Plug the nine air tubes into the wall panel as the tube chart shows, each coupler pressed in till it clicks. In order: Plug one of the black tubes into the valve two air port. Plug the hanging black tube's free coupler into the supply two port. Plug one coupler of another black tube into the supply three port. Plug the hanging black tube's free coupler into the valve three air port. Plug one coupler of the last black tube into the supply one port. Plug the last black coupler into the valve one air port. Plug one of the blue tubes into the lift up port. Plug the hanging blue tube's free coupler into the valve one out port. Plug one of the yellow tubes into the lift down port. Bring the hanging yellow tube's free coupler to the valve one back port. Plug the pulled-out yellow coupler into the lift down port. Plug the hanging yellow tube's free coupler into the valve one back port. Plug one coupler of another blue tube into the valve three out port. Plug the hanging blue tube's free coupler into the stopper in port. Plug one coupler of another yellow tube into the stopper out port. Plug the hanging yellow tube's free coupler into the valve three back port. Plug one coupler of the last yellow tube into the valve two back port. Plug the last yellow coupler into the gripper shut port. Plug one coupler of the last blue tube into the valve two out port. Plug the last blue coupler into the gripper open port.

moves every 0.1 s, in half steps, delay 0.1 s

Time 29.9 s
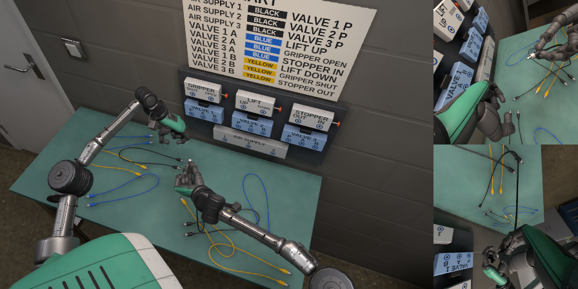C553 R475708383487497599441581495002t517540624i524561626m507553625r490543556l478542551e558680285 L457723415479597487404477485012t518473606i517434607m506456574r490460566l479461560e389696364

L535582527511504483500
L533582526512502482500e497542505
R498500499 L532584528512502482500
L527574525510502485500
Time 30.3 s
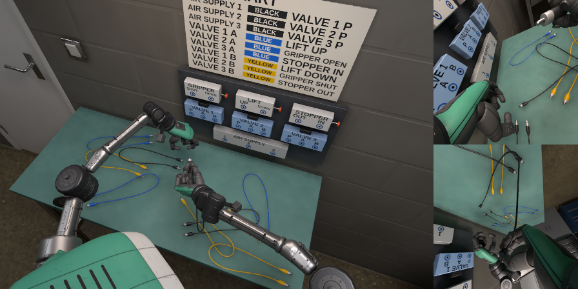C553 R476708384487497599441581495000t516541624i525561626m505550624r490543556l478542551e558680285 L466741421490599494401490486012t518473606i517434607m506456574r490460566l479461560e389705365

L521554519508502488500
L513534509
L507516504503500495500
L503506502
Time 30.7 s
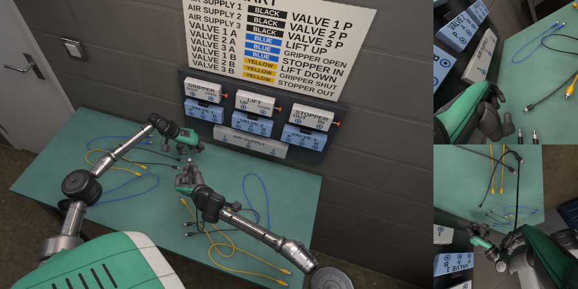C553 R475708384487497599441581495000t516541624i525561626m505550624r490543556l478542551e558680285 L471753426499600499401498487012t518473606i517434607m506456574r490460566l479461560e390712365

hold
hold
hold
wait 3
L502534489500502500500
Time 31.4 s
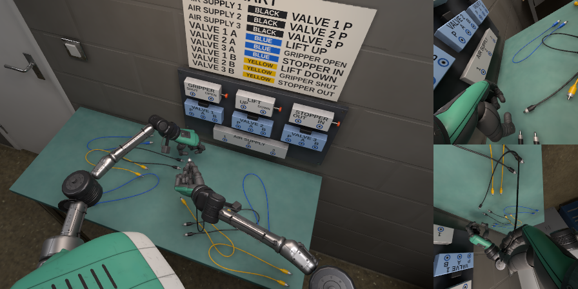C553 R475708384487497599441581495000t516541624i525561626m505550624r490543556l478542551e558680285 L471754426500600500401500487012t518473606i517434607m506456574r490460566l479461560e390713365

L504570476500506500500
L505588470500506500500
L506582473500506500500e490532493
L502560482
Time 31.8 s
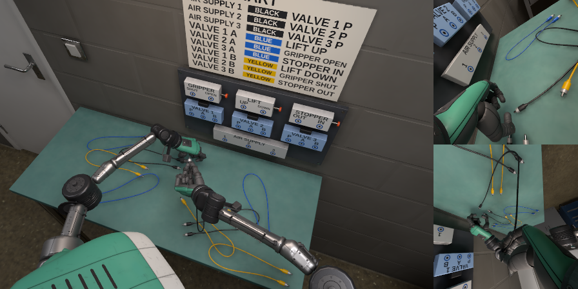C553 R475708384487497599441581495000t516541624i525561626m505550624r490543556l478542551e558680285 L472766422500600500401500490012t518473606i517434607m506456574r490460566l479461560e388719364

L500536493
L500522500
L500518500
L500510500
